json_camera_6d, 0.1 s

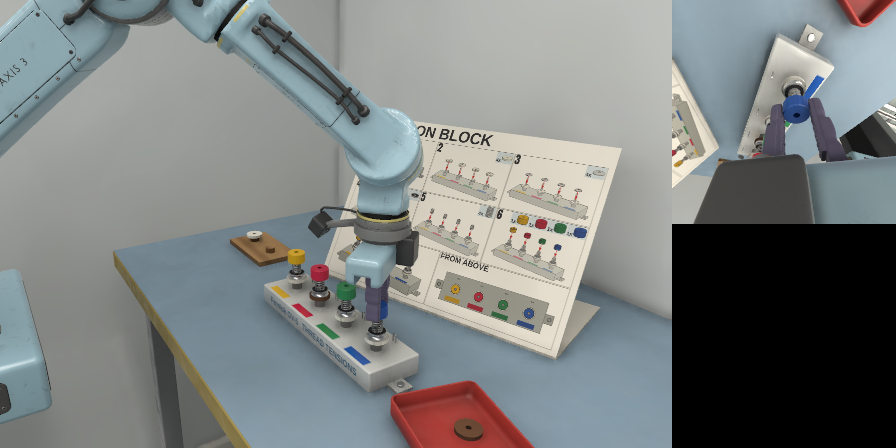R 56 97 715, 0 94 34, -35 32 -88, 25. Camera 427, 0 -94 -34
{"arm": {"position": [0.056, 0.097, 0.715], "rotation": [0.936, 0.122, -0.329, -0.351, 0.317, -0.881], "gripper": 0.025}}

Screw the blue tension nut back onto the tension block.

{"arm": {"position": [0.062, 0.099, 0.712], "rotation": [0.650, 0.266, -0.712, -0.760, 0.214, -0.613], "gripper": 0.000}}
